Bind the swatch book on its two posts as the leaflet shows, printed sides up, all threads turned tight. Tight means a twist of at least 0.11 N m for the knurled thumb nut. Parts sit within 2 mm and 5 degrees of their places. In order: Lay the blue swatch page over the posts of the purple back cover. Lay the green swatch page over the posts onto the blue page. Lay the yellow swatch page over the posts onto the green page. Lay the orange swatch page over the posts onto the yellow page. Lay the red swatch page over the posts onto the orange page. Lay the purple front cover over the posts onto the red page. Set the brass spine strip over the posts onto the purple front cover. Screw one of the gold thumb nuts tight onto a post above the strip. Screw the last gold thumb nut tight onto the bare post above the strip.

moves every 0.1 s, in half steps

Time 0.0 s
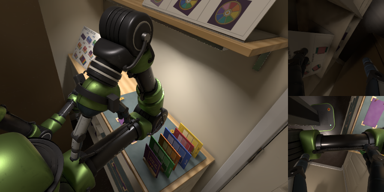C538 R483577307500600500560500580126t500425646i512574647m488574647e516599347 L406724467514588546443545431126t500575645i512426647m488426647e379680373

R500500498t500501500i500499500m500499500 L500498498
R499498496500504502500t500509500i500491500m500491500 L496500488
R501496492501510504500t500512500i500488500m500488500 L492504471502500500500
R500492484503520506500t500511500i500489500m500489500 L484508440506502497500
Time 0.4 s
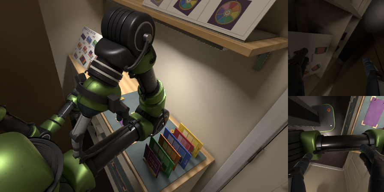C538 R483576307498600500563501578112t500435646i512564647m488564647e517599346 L405724464514588546443545431126t500575645i512426647m488426647e378680372

R502490482503522506500t500510499i500490499m500490499 L476510408508502497500
Rt500511500i500489500m500489500 L476506412
Rt500511500i500489500m500489500 L485502444504500499500
Rt500512500i500488500m500488500
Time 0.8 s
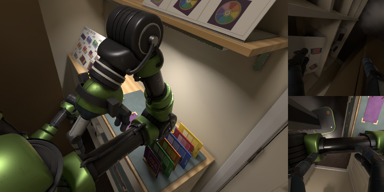C538 R483575305496600501569502572087t500447646i512551647m488551647e522598341 L402725452515586549443548434126t500575645i512426647m488426647e373684357

R498500502t500511500i500489500m500489500
Rt500511500i500489500m500489500
Rt500511500i500488500m500488500
Rt500512500i500488500m500488500 L500498498
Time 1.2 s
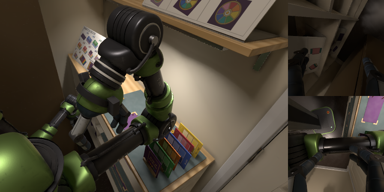C538 R483575305496600501569502572061t500460646i512538647m488538647e522598341 L402726452515586549443548433126t500575645i512426647m488426647e373685357

Rt500512500i500488500m500488500
R497498494t500512500i500488500m500488500
Rt500513500i500488500m500488500 L500498498
Rt500513500i500487500m500487500
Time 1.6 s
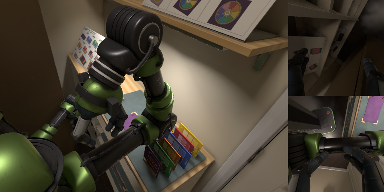C538 R483575305496600501569502572036t500473646i512526647m488526647e523598341 L402726452515586549443548433126t500575645i512426647m488426647e373685357

R497500496t500504499i500496499m500496499
Rt500514495i500489497m500489497
Rt500503499i500498499m500498499
Rt500512496i500490497m500490497
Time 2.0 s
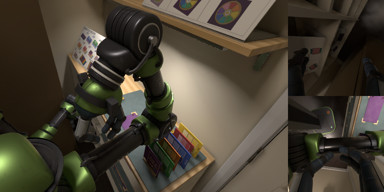C538 R483575305496600501569502572013t500486643i512516645m488516645e523598341 L402725452515586549443548433126t500575645i512426647m488426647e373685357

Rt500497502i500500501m500500501
R498498500500502502500t500503499i500497499m500497499 L497500496
R491496507501506504500t500497502i500502502m500502502 L492500483
R478492519501510508500t500497502i500502502m500502502 L483500466502502500500
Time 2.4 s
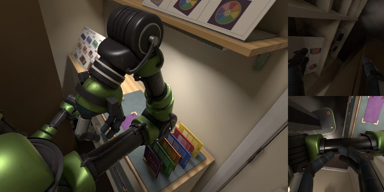C538 R482575306495600501571503571011t500486644i512514646m488514646e523598341 L401726450515586549443548433126t500575645i512426647m488426647e373685356

R459486538502518516500 L472500437506506499500
R441480558503528522500 L463498416508510501500t500497500i500503500m500503500
R431476574502534528500 L460496410513520506500t500495502i500504502m500504502
R426474582502538530500 L466492422514528512500t500498500i500502500m500502500
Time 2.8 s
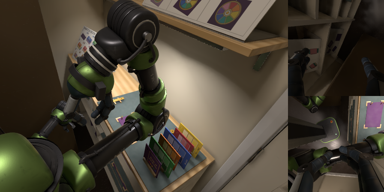C538 R472572316483598503580512558015t500483646i512516647m488516647e517599347 L395725437518583552437551441126t500572646i512429647m488429647e367686341

R429472588502538530500 L472488439514534516500t500494502i500504501m500504501
R429472592504540530500 L477482451514534516500t500501499i500500499m500500499
R434474595502540530500 L481480460514536518500t500496501i500502501m500502501
R434476599502540530500 L483478466513536519500t500503499i500498499m500498499
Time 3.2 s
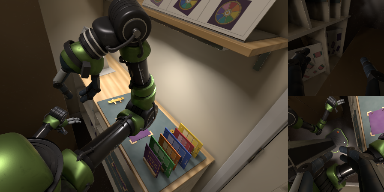C538 R460567332467594509588527538016t500483646i512516647m488516647e508601353 L391722428521581555421547461122t500570647i512430648m488430648e361685327

R441480605502540528500 L486476474511536521500t500502499
R444484610502542528500 L489476481509534521500
R451490615499542526500 L496476488507534523500
R457498621497542525500 L502476498505534524500
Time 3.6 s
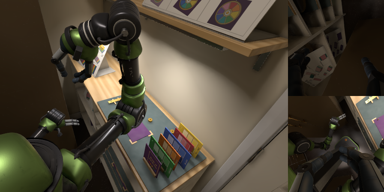C538 R450564352456588518590542516016t500483646i512516647m488516647e498606358 L390718425522581555409537481126t500572646i512429647m488429647e358683322

R468508623497544521500 L507474507503534524500
R475516620498544516500 L510474517501534522500
R485520601500538512500 L511474521498528518500
R492518574501528506500 L509478519500520514500
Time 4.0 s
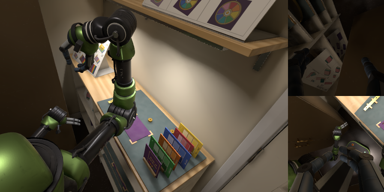C538 R445567372453584526586550493016t500483646i512516647m488516647e489614361 L392714428522584550403525499126t500572646i512429647m488429647e359684325

R497512541501518504500 L506486511499510508500
hold
hold
hold
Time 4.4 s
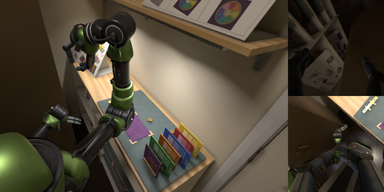C538 R445568376454584529585551489016t500483646i512516647m488516647e487616361 L392713429521584549403523502126t500572646i512429647m488429647e360684327

hold
hold
R502498498
R502498500
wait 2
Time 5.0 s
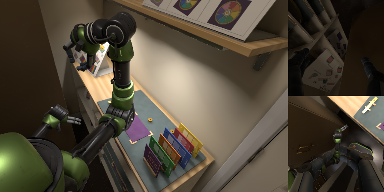C538 R445568377454584529585551489016t500483646i512516647m488516647e487616361 L392713429521584549403523502126t500572646i512429647m488429647e360684327

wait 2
R499496496 L500494498
R499488496e500490500 L500488498e500490502
R499480496e500480500 L500478500e500480500
R499470496e500470500 L500468500e500468500
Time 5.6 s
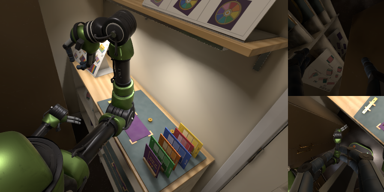C538 R446566377454584529585551489016t500483646i512516647m488516647e487614361 L392711429521584549403523502126t500572646i512429647m488429647e360683327

R499462496e500462498 L500460498e500460500
R500452498e500452500 L500452498e500454500
R500442498e500444502 L500442498e500450502
R500434498e502436502 L500434498e503450504
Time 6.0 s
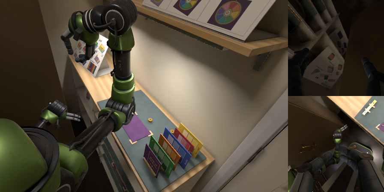C538 R446559377454584529585551489016t500483646i512516647m488516647e487606361 L392703429521584549403523502126t500572646i512429647m488429647e360675327

R499438496e502440502 L500438498e503450504
R499446496e500448500 L500446498e500450502
R499452496e500452500 L500450500e500450500
R500450498e500452500 L500450500e500448500
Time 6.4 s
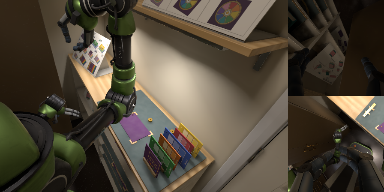C538 R445549376454584529585551489016t500483646i512516647m488516647e487596361 L392694429521584549403523502126t500572646i512429647m488429647e360666328

R500444498e500446500 L500444498e500448502
R499446496e500448500 L500446498e500448500
R499446496e500448500 L500444498e500448502
R499450496e500452500 L500448498e500448500
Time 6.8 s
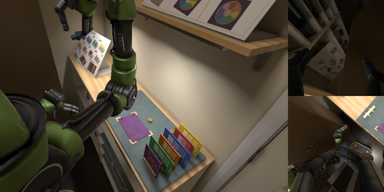C538 R445539376454584529585551489016t500483646i512516647m488516647e487587361 L392684429521584549403523502126t500572646i512429647m488429647e360657328

R500446498e500448500 L500446498e500448502
R500448498e500450500 L500448498e500448500
R499446496e500446500 L500446498e500448502
R499448496e500450500 L500448498e500448502
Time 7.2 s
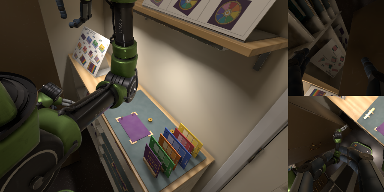C538 R445530377454584529585551489016t500483646i512516647m488516647e487578361 L392675429521584549403523502126t500572646i512429647m488429647e360648328

R499446496e502448500 L500446498e500448502
R499448496e500450500 L500446498e500448502
R499446496e500448500 L500446498e500448502
R499450496e500450500 L500448498e500448500
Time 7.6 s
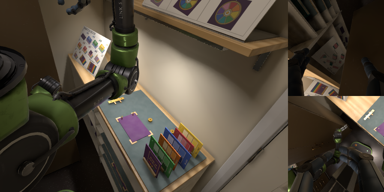C538 R445522376454584529585551489016t500483646i512516647m488516647e487569361 L392667429521584549403523502126t500572646i512429647m488429647e360639328

R500448498e500450500 L500448498e500448502
R500448498e500450500 L500448498e500448502
R499446496e500448500 L500446498e500448502
R499446496e502446500 L500444498e500448502
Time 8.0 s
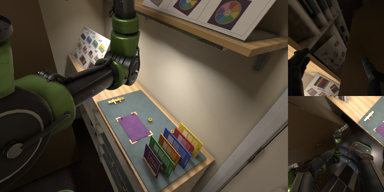C538 R445512377454584529585551489016t500483646i512516647m488516647e487560361 L392657429521584549403523502126t500572646i512429647m488429647e360630327

R499448496e502448500 L500446498e500448502
R499448496e500450500 L500448498e500448502
R499446496e500448500 L500448498e500448502
R499446496e500448500 L500446498e500448502
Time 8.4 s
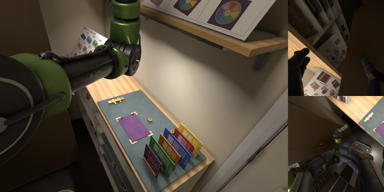C538 R445503376454584529585551489016t500483646i512516647m488516647e487550361 L392647429521584549403523502126t500572646i512429647m488429647e360620327

R499446496e500448500 L500444498e500448502
R499448496e500450500 L500448498e500448500
R499454496e500456498 L500454498e500448500
R499462496e499464496 L500462498e498450498
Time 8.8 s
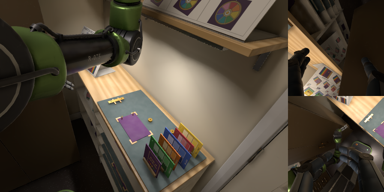C538 R445494376454584529585551489016t500483646i512516647m488516647e487541361 L392639429521584549403523502126t500572646i512429647m488429647e360611327

R500472498 L500472498e500464498
R500482498 L499482496e500478500
hold
L500494498
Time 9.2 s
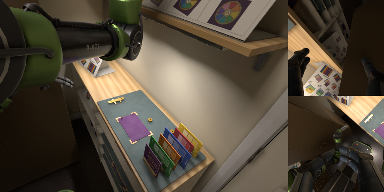C538 R445490377454584529585551489016t500483646i512516647m488516647e487538361 L392635429521584549403523502126t500572646i512429647m488429647e360606327

hold
hold
hold
B500500498
B500500488
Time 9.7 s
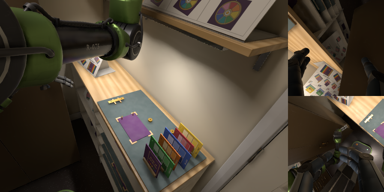C538 R446490377454584529585551488016t500483646i512516647m488516647e487538361 L393635429521584549403523502126t500572646i512429647m488429647e360606327

B500500472
B500500455
B500500443
B500500434
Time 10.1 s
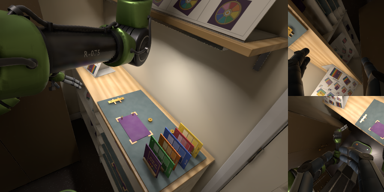C538 R455490371457584534583551479016t500483646i512516647m488516647e495538350 L408635429527584546404523513126t500572646i512429647m488429647e364606332

B500500429
R499498494 B500500428
B500500433
B500500442
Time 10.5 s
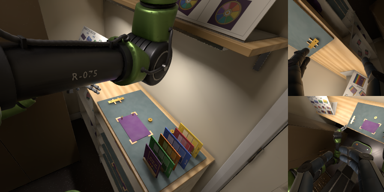C538 R470490358465584542577551462016t500483646i512516647m488516647e504538329 L436635425535584540408523532126t500572646i512429647m488429647e373606338

B500500455
B501500470
hold
hold
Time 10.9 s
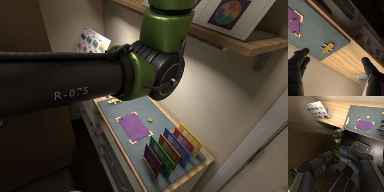C538 R476490350469584545573551455016t500483646i512516647m488516647e508538319 L448635420539584537412523541126t500572646i512429647m488429647e377606340

hold
hold
hold
hold
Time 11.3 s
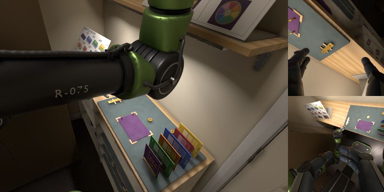C538 R475490351469584545574551455016t500483646i512516647m488516647e507538320 L448635421539584537412523541126t500572646i512429647m488429647e377606340

hold
hold
hold
hold
hold
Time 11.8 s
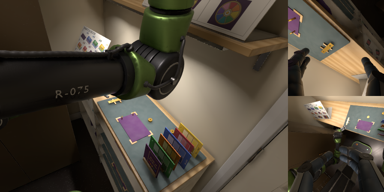C538 R476490351469584545574551455016t500483646i512516647m488516647e507538320 L448635421539584537412523541126t500572646i512429647m488429647e377606340

R503512496501504504500 L504496497502506502500
R509530493503510508500 L511492494504512501500
R521558489504518514500 L523484493509524505500
R530582484504524518500 L531478492513534506500
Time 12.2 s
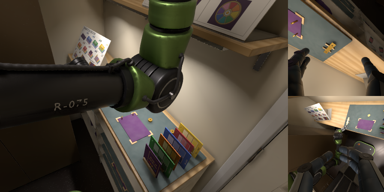C538 R478496351468582548567555451016t500483646i512516647m488516647e508544316 L451633420541584536415520549126t500572646i512429647m488429647e377606341

R538598479503528522500 L537474489517540508500
R539602477503530522500 L539474487519542510500
R539602475501530522500 L538474485519542510500
R537602473501532522500 L536474485517542510500
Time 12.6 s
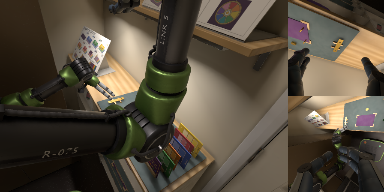C538 R484512348467577555552563443016t500483646i512516647m488516647e506566302 L457629419544583534428510568126t500572646i512429647m488429647e376606341

R537602473499532522500 L536474485517540510500
R539600473497532523500 L536474483519540510500
R541598472495532521500 L536476481522540511500
R543598472495532521500 L536476479522540511500
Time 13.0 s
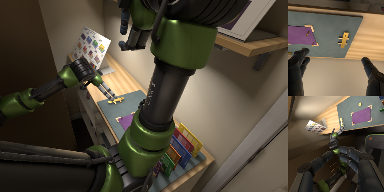C538 R492530343467573560531568434016t500483646i512516647m488516647e497584287 L464625416546582532447497584126t500572646i512429647m488429647e375606342

R543596472493532521500 L536476479522540511500
R547594474493532521500 L536476479522540511500
R549592475491532521500 L535478477522540511500
R551592477489530522500 L535480475522540511500
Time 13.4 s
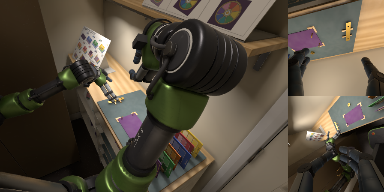C538 R500547339470572563508568427016t500483646i512516647m488516647e485596274 L470621413548582531469482593126t500572646i512429647m488429647e375606344

R556592479487530524500 L535480473522538511500
R558592480487530524500 L535480471522538511500
R560590482487528524500 L535480471524538511500
R562590484487528522500 L534482469524540511500
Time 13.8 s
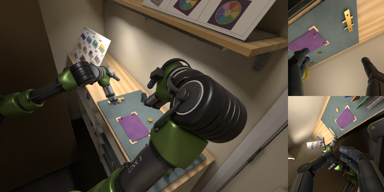C538 R512565335470572563482560422016t500483646i512516647m488516647e475601267 L478617407549581531497466594126t500572646i512429647m488429647e374606345

R565588485485526522500 L534482467525540509500
R565588485485526524500 L534482465525538509500
R565586487485526524500 L534484465525538509500
R565588487485526524500 L534484463525538509500
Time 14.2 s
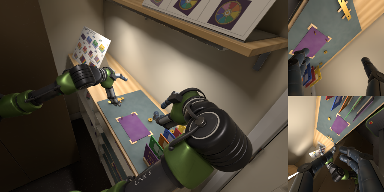C538 R522579333469573561464550422016t500483646i512516647m488516647e471603264 L483615402551580532518454587126t500572646i512429647m488429647e373606346

R567586487485526524500 L535486461525538509500
R569586487485526524500 L535486459527538507500
R569586487485526524500 L533486457527536507500
R569586487485526524500 L532486455527536505500
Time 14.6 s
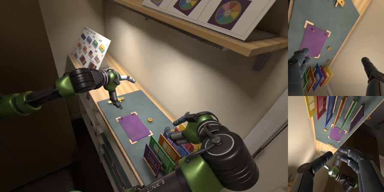C538 R536596331466573559443534425016t500483646i512516647m488516647e472603263 L491612394554577533541441570126t500572646i512429647m488429647e372606347

R567586485485526524500 L532486453527536505500
R567584485485528524500 L532486453529538504500
R568584483485528524500 L530486452529538502500
R570582483483528522500 L530488450531536502500
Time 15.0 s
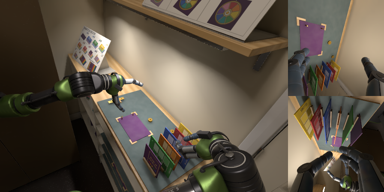C538 R547610329464573558429520432016t500483646i512516647m488516647e476602263 L496610387559574534555433550126t500572646i512429647m488429647e372606348

R570582481483528522500 L529488446530536500500
R566576481484526520500 L527488448528534498500
R554560483486522516500 L521490457522528497500
R539542487489516509500 L512492468516520498500
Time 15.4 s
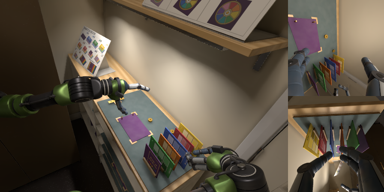C538 R560624326463574557417502444016t500483646i512516647m488516647e482599264 L502608378566567533563426524126t500572646i512429647m488429647e371606349

R519520493495510505500 L506496481510510499500
R506508497
hold
hold
hold
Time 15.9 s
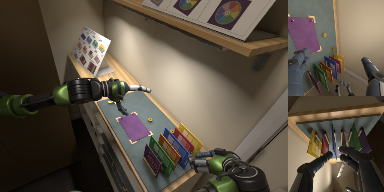C538 R562626325464574557416500446016t500483646i512516647m488516647e484598264 L503608376567566533564425520126t500572646i512429647m488429647e370606350

hold
L496500501
R496498503
hold
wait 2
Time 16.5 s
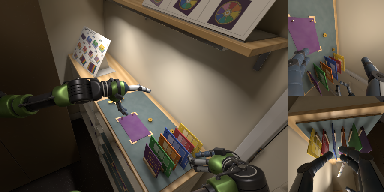C538 R562626326464574557416500446016t500483646i512516647m488516647e484598264 L502608376567566533564425520126t500572646i512429647m488429647e370605350

hold
R498512512498500500500
R495526525
R491538536
R485540536
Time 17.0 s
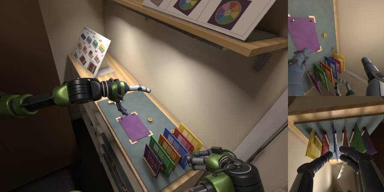C538 R561629328464574556416499446016t500483646i512516647m488516647e484598265 L502608376567566533564426520126t500572646i512429647m488429647e370605350

R484534528500500498500
R486524518
R491510509
hold
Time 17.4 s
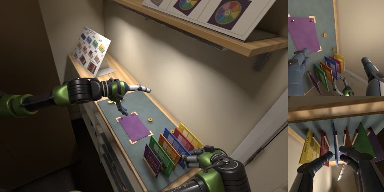C538 R559635333464575556416500446016t500483646i512516647m488516647e482599266 L502608376567566533564426520126t500572646i512429647m488429647e370605350

hold
Rt500505500i500495500m500495500
Ri500494500m500494500
Rt500505500i500494500m500494500
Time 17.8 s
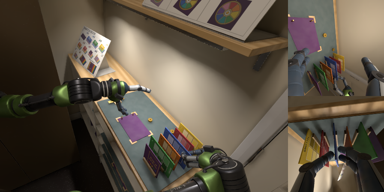C538 R559635333464575556416500446008t500487646i512512647m488512647e482599266 L502608376567566533564426520126t500572646i512429647m488429647e370605350

Rt500505500i500493500m500493500
Rt500505500i500494500m500494500
Rt500505500i500494499m500494499
R498500500t500505498i500496498m500496498
